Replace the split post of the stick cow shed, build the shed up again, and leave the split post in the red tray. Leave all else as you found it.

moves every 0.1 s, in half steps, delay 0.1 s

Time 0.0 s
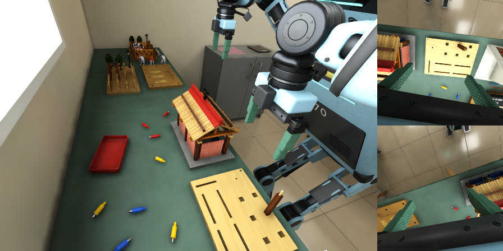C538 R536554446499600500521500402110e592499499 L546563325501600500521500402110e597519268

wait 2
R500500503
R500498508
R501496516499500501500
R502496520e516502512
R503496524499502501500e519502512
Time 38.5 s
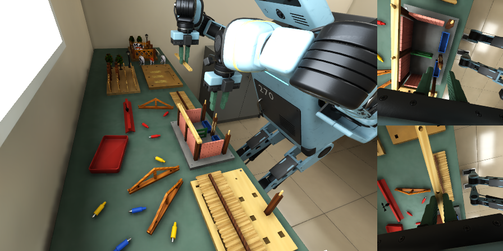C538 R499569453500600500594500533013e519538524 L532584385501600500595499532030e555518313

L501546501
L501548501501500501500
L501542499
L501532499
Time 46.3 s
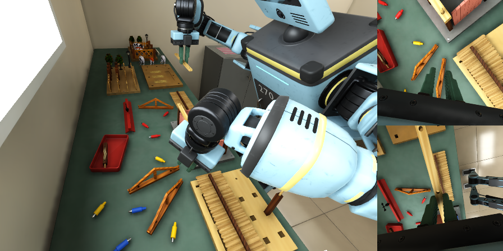C538 R499569453500600500594500533013e519538524 L507592326484595526579528446021e582545277

L616478461480540493500
L616478461480540493500
L618478460480538493500
L616482458480538493500
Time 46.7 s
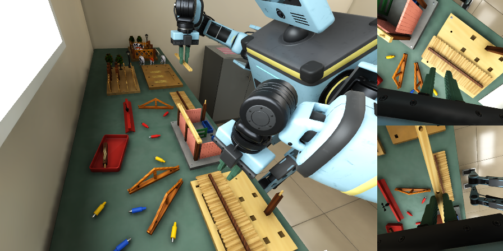C538 R499569453500600500594500533013e519538524 L536587317494599514559515420021e604542269

L615488460480540493500
L605496464483536494500
L585502468485530495500
L556504478489520497500
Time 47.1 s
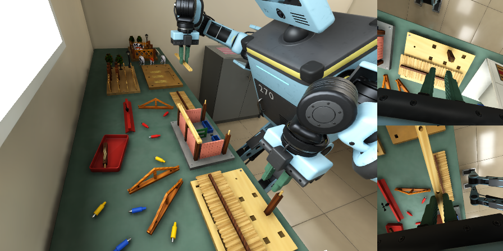C538 R499569453500600500594500533013e519538524 L556585310499600503539504408021e619544267

L526502490
hold
hold
hold
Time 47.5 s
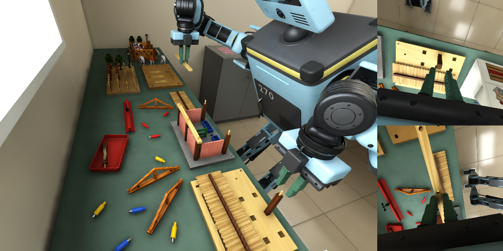C538 R499569453500600500594500533013e519538524 L561586308500600500533500406021e625545267

L500518503501502499510
L500538503
L501550501501500499500
L501550501
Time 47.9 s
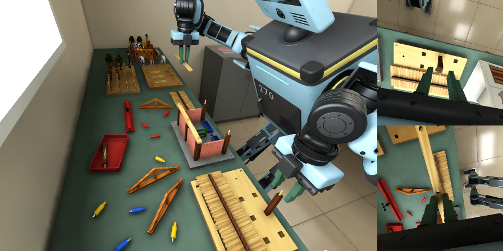C538 R499569453500600500594500533013e519538524 L561593308501600501532500405031e626547267

L501542501
L500532500
L499518501500500500500
L500506500
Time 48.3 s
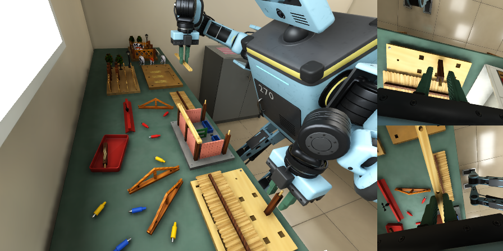C538 R499569453500600500594500533013e519538524 L561600308501600501532500405031e626549267

hold
hold
L500500500500500500477
hold
hold
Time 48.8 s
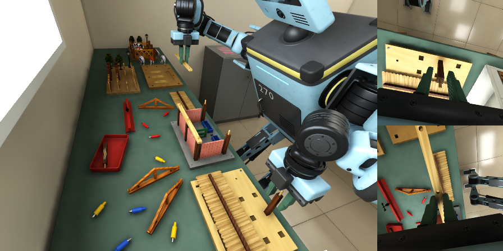C538 R499569453500600500594500533013e519538524 L561600308501600501532500405017e626549267

hold
L500498500
L500486500e499490499
L499470501e494486500
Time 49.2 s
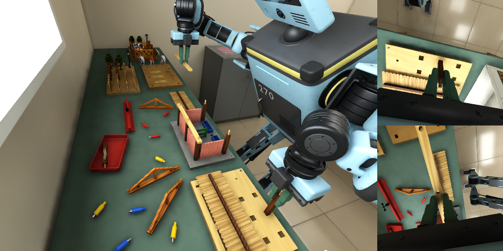C538 R499569453500600500594500533013e519537524 L561599308501600501532500405011e626548267

Re501500501 L497448511e484480501
L490434525
L481430553
L471434578
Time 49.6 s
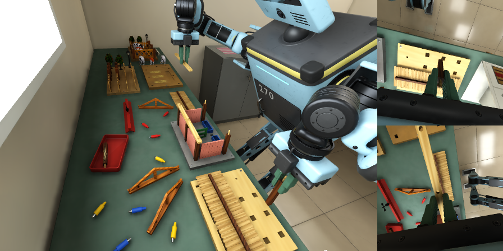C538 R500568453500600500594500533013e520537524 L559586314501600501533500405011e619543267

L466436588e400450518
L466438591e401442528
L466438591e404442537
L466438591e406446545
